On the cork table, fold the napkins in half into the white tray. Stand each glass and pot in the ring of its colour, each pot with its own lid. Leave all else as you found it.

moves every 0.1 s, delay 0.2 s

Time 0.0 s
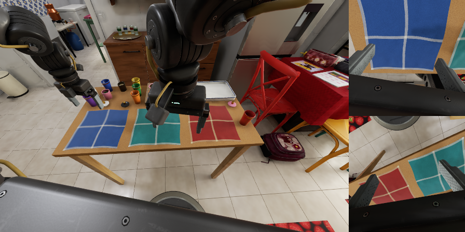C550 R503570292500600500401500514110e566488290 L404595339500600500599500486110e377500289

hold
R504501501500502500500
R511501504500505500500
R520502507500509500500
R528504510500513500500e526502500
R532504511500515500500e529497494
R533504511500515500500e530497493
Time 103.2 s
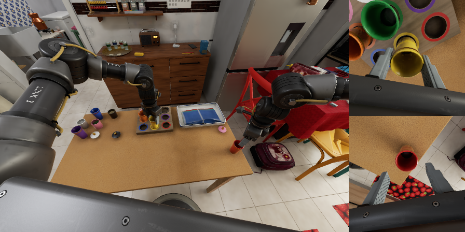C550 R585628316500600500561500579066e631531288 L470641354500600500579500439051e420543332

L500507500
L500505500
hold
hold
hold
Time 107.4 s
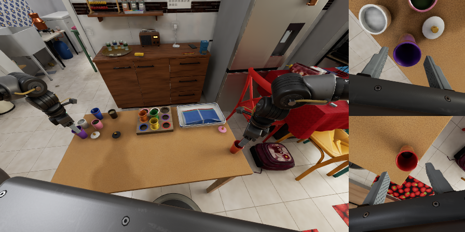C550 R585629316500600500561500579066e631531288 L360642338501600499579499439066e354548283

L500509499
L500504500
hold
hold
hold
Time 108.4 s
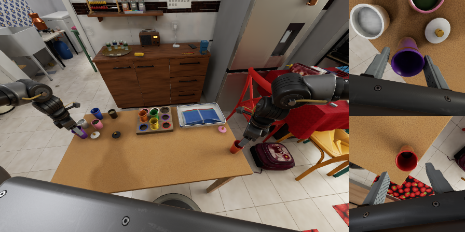C550 R585629316500600500561500579066e631531288 L360647338500600499579499439059e354551284

L500500500500500500494
hold
L500500499500500500494
hold
L500500500500500500494
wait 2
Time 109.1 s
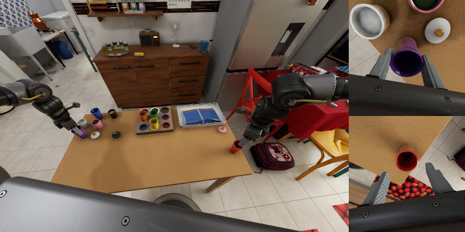C550 R585629317500600500561500579066e631531288 L360647338500600499579499439051e354551284

L500493500
L500486500
L500477500
L500470499
L501466500
L501467500
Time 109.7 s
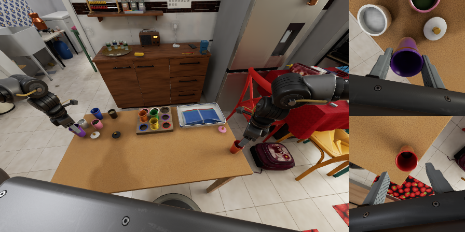C550 R585629316500600500561500579066e631531288 L360638338500600500579500439051e353549282

L501468500
L503469501e501486499
L513474504e504483504
L525481507e507484510
L535490509e509488514
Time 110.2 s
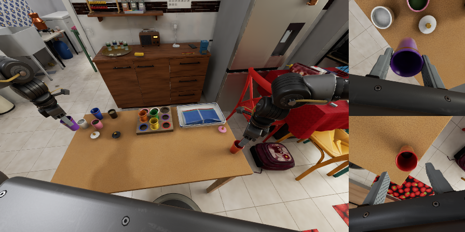C550 R585628317500600500561500579066e631531288 L362622339500600500579500439051e354543281

L539497510e511490517
L541500510
L541500511
L541499511
L541499511
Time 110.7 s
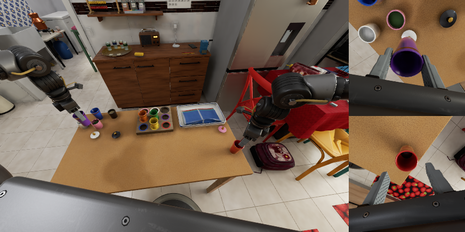C550 R585628316500600500561500579066e631531288 L382620344500600499579500439051e360538290

L541499510
L541500510
L541500510e522493523
L541499511e524491523
L541499511
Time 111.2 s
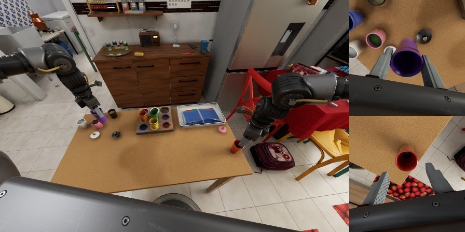C550 R585628316500600500561500579066e631531288 L403620350500600500579500439051e370535302

L541499511
L540500510
L540500510e530492521
L541500511e533488520
L541498511e534491519
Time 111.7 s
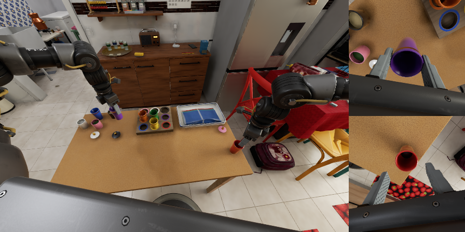C550 R585629316500600500561500579066e631531288 L424620356500600499579500439051e384532314

L541499510e533497518
L540499511e533499517
L540500510e534500516
L540500510e536500515
L541499511
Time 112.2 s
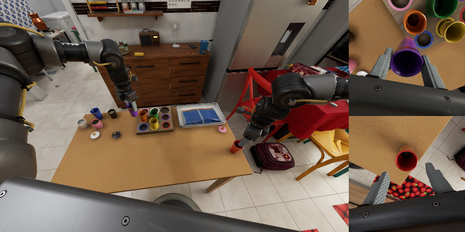C550 R585629316500600500561500579066e631531288 L445620362500600499579500439051e402530324

L541499511
L540500510
L540500510
L540499511
L540500510
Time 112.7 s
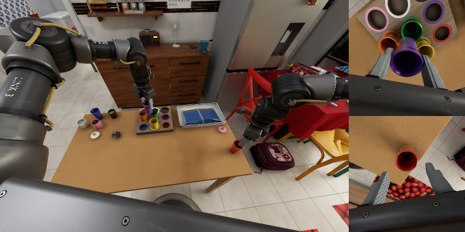C550 R585629316500600500561500579066e631531288 L466620367500600499579500439051e421531330

L539502510e542504504
L537506509e540505502
L525513507
L512519503
L503522501
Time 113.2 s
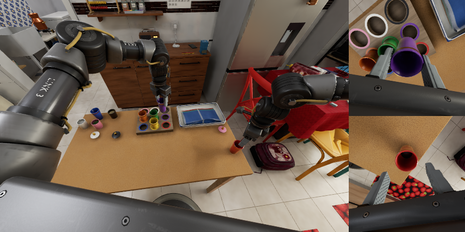C550 R585629316500600500561500579066e631531288 L484622373500600499579500439051e441534333

L500522500
L499522500
L500522500
L501519500
L500514499
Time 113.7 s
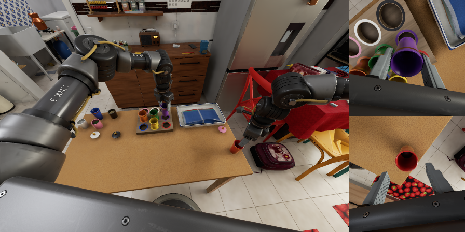C550 R585628316500600500561500579066e631531288 L485634373500600500579500439051e443542334

hold
hold
L500499500
L500500500
hold
hold
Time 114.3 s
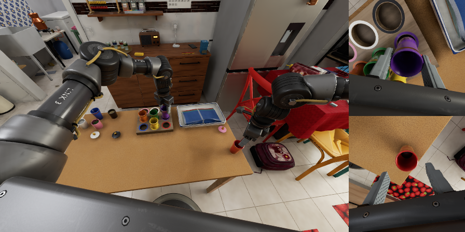C550 R585628317500600500561500579066e631531288 L485638373500600500579500439051e443545334

L499502500
L499505500
L499508500
L500510500
L500510500
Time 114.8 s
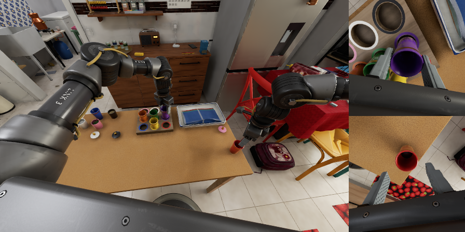C550 R585628316500600500561500579066e631531288 L485639373500600500579500439051e443546334

L500510500
L500508500
L500506500
hold
hold
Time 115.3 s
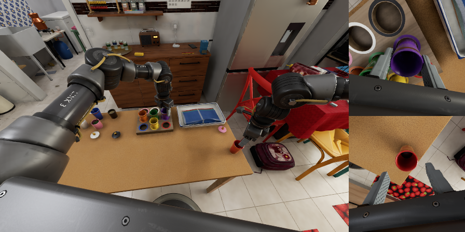C550 R585628316500600500561500579066e631531288 L485644373500600500579500439051e444550335

L500501500500500500516
hold
hold
hold
hold
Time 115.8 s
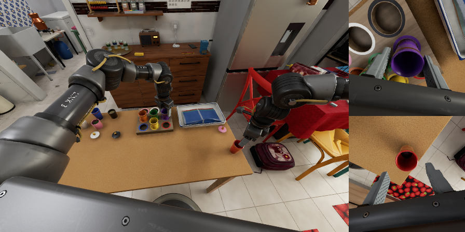C550 R585628316500600500561500579066e631531288 L485645373500600500579500439067e444550335

hold
L500492499
L499484500
L496476500
L489473500
L474479501
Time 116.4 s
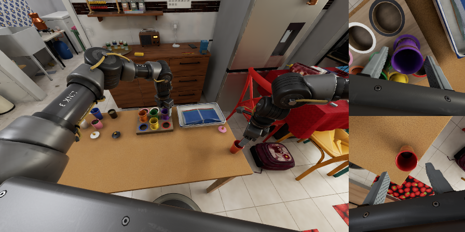C550 R585628316500600500561500579066e631531288 L485641373500600500579500439067e443546334

L460490502
L451498502
L450500501
L450500501e461495494
L451500501e463493492
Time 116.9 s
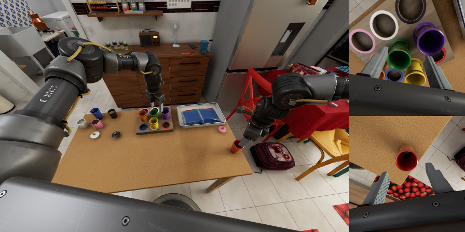C550 R585628316500600500561500579066e631531288 L468634373500600500579500439067e425542333

L451500501
L451500501
L451500502
L451500502
L451500502
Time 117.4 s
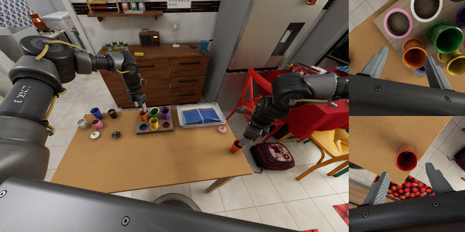C550 R585628316500600500561500579066e631531288 L442634374500600500579500439067e406540328

L451500501
L451500501e476496488
L452500502e478501489
L452500502e478507489
L451500501e479508489
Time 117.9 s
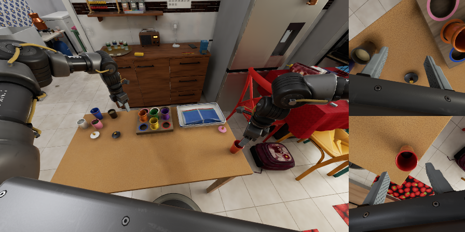C550 R585628316500600500561500579066e631531288 L417634374500600500579500438067e393540322

L450500501e483503490
L451500501e487502492
L452500502e490505494
L452500502e492510496
L451501501e495511498
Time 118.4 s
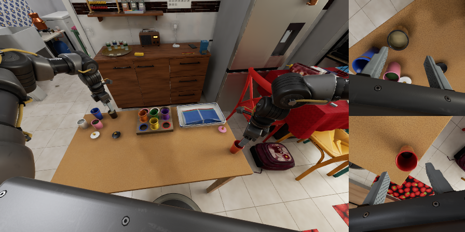C550 R585629316500600500561500579066e631531288 L391634375501600500579499438067e385543318

L454504501e501510501
L467514501e503515504
L484522501e504522505
L495525500e503519503
L499522500e503515502
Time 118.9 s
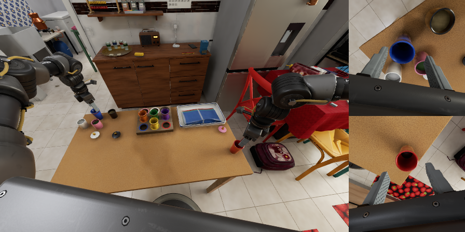C550 R585628317500600500561500579066e631531288 L370638375501600499579499439067e385551318

L500516500
L500510500
L500504500
hold
hold
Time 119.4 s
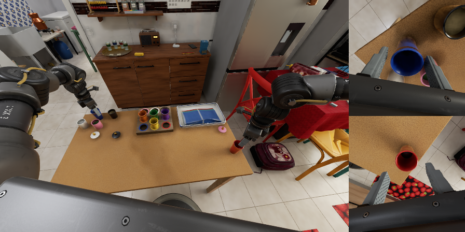C550 R585629316500600500561500579066e631531288 L369647375500600499579500439067e386556319

L500500500500500500494
hold
L500500500500500500494
L501499500500500500494
hold
L500500500500500500494
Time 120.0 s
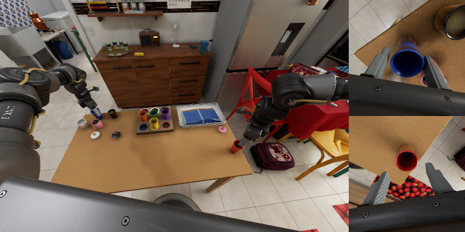C550 R585629316500600500561500579066e631531288 L369647375500600499579500439055e386556319

hold
L500500500500500500494
hold
L500500500500500500494
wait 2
L500494500
L500486500
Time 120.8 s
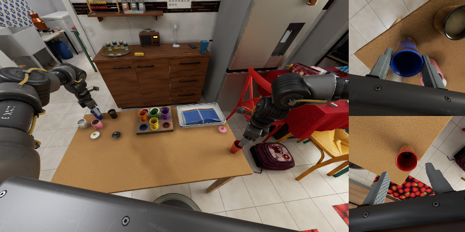C550 R585629316500600500561500579066e631531288 L370647375500600499579500439051e386556319

L500476499
L500470499
L500467499
L500467500
L501467500
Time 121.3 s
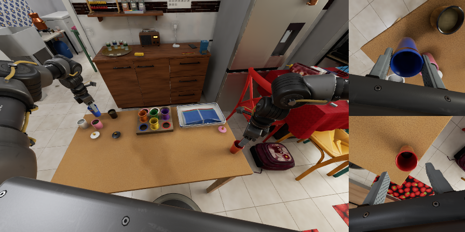C550 R585629317500600500561500579066e631531288 L370635375500600500579500439051e384549318

L503468500
L513474496
L525481492
L534489489
L538496488e490491490
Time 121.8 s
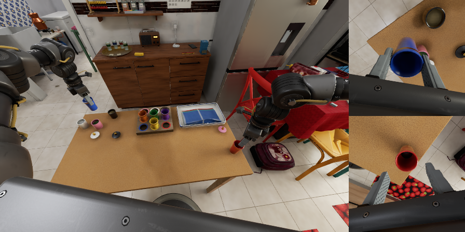C550 R585629316500600500561500579066e631531288 L375621374500600500579500439051e382540315

L540499488e494488492
R500500500 L541500488e498490496
L541499487e500495499
L540500487e502498501
L540500487e504496502
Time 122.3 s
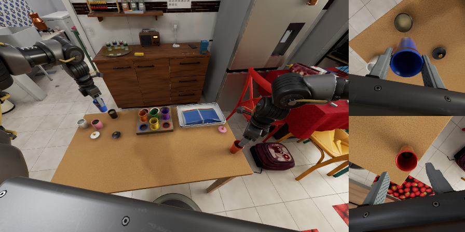C550 R585629316500600500561500579066e631531288 L395620368500600500579500439051e379535312

L540499488e508491504
L540499488e511491506
L540499488e511496507
L541500487e512498508
L540500487e514497509
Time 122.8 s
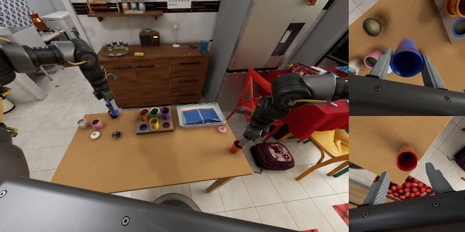C550 R585629316500600500561500579066e631531288 L416620362500600500579500439051e383532314

L540499488
L540499488
L540499487
L540500487
L539503488
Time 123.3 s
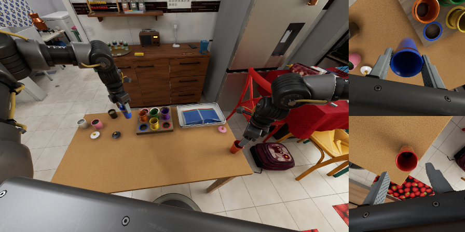C550 R585629316500600500561500579066e631531288 L437620356500600500579500439051e392532320

L536506489e522501511
L525513492e517505509
L512518496e509509506
L503522499
L500523500
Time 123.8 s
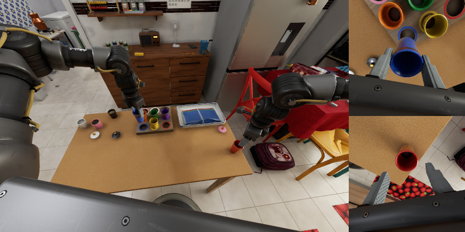C550 R585629316500600500561500579066e631531288 L452624351500600500579500439051e401533325

L499523500
L500522500
L500518500
L500513499
L500506499
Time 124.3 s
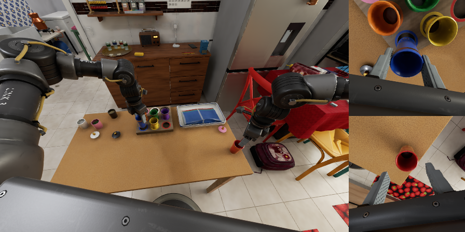C550 R585628316500600500561500579066e631531288 L452636351500600500579500439051e402541327

hold
hold
L500502501
L500506501
L500509501
L500510500
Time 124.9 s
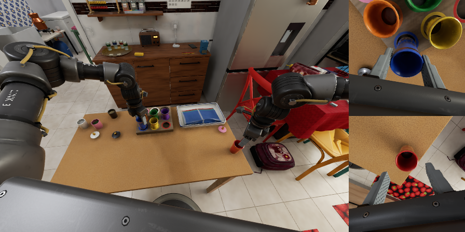C550 R585628316500600500561500579066e631531288 L452638351500600500579500439051e403543327

L500510500
L500510499
L500508500
L500506500
hold
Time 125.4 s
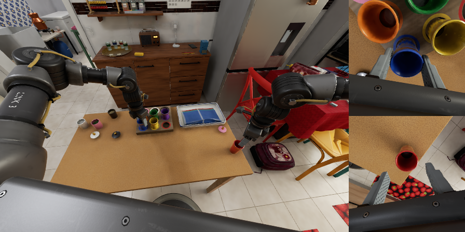C550 R585628316500600500561500579066e631531288 L452644351500600500579500439051e403547328

hold
hold
L500500500500500500515
hold
hold
hold
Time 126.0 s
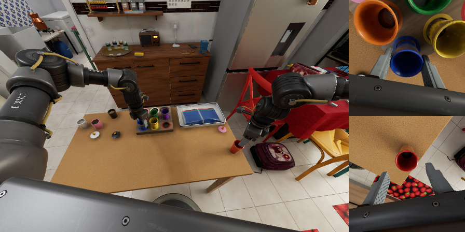C550 R585628316500600500561500579066e631531288 L452645352500600500579500439056e404547328

hold
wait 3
L500493500e498491499
L499485500
L497475501
L491472504
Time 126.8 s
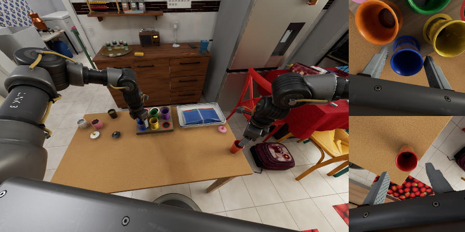C550 R585628316500600500561500579066e631531288 L452642352500600500579500439066e403544328

L478479511
L464491517
L457499521
L455501521e481497490
L455500521
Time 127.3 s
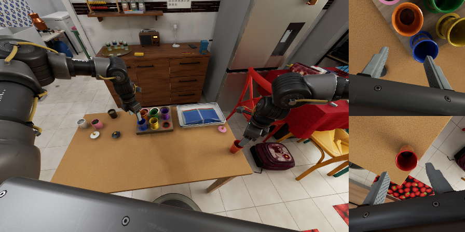C550 R585628316500600500561500579066e631531288 L439634358500600500579500439066e395540323

L457499521
L457500521
L456500522
L455501522
L456500522
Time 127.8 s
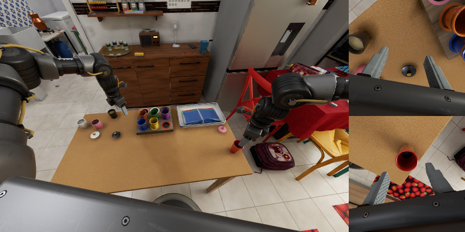C550 R585628316500600500561500579066e631531288 L416634369500600499579499438066e389540320

L456501521
L459503520
L470513514
L484522508
L493529503
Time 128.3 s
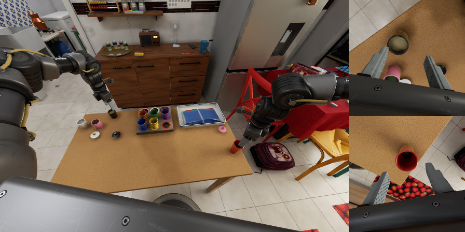C550 R585628316500600500561500579066e631531288 L395636379501600499579499439066e390545321

L498529501e503526502
L500526500
L500522500
L501515500
L501510500
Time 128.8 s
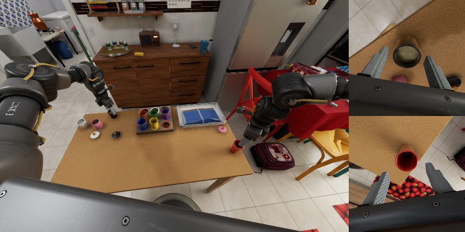C550 R585628316500600500561500579066e631531288 L393649379500600499579499439066e392555323

hold
L500501500
hold
hold
L500500499500500500494
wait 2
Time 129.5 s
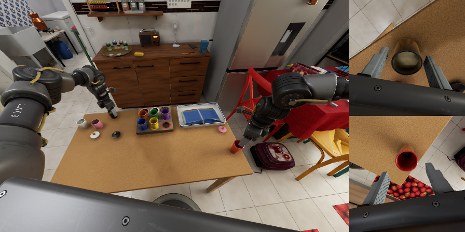C550 R585628316500600500561500579066e631531288 L393652379500600499579500439066e393557323

L500500500500500500494
hold
L500500500500500500494
hold
L500500500500500500494
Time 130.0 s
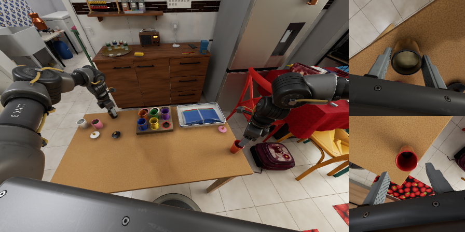C550 R585628316500600500561500579066e631531288 L393652379500600500579500439048e393557323

hold
L500500500500500500494
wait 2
L500493500
L500485500
L500475500
L501469500
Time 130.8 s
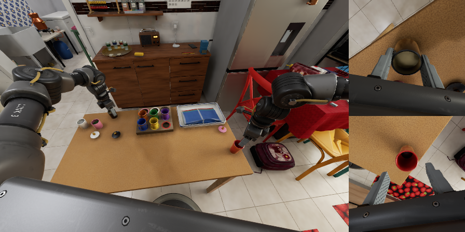C550 R585628316500600500561500579066e631531288 L393651379500600500579500439048e392555323

L501466499
L500466499
L501466500
L505467501
L517475502
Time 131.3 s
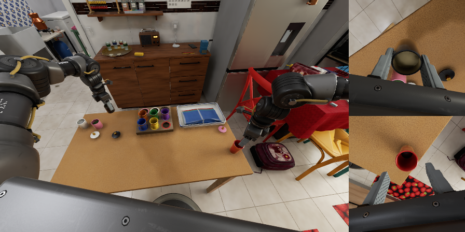C550 R585628316500600500561500579066e631531288 L393635379500600500579500439048e390545321

L530484503e512487505
L539493504
L543497505
L543500504
L543500504
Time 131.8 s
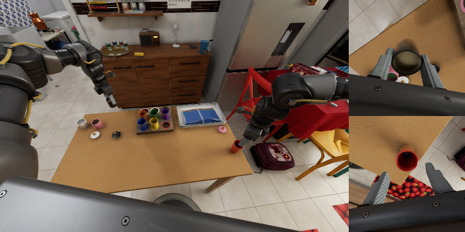C550 R585629316500600500561500579066e631531288 L406626381500600500579500439048e396541324

L543499504e524495509
L544499504500500499500e526494509
L543499504e528495509
L543500504
L543500504
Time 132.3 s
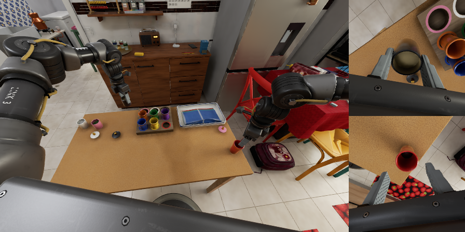C550 R585628316500600500561500579066e631531288 L428626383500600500579499439048e409539329

L543499504
L543499504
L543499504
L543500504
L543499504
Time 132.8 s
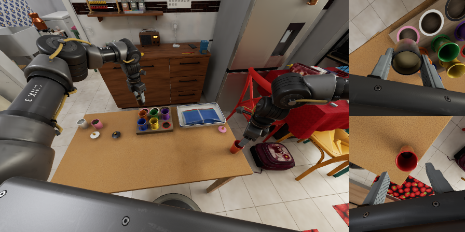C550 R585629316500600500561500579066e631531288 L451626386501600499579499439048e426541333

L543499504
L543500504
L542502504
L540505504
L529512503
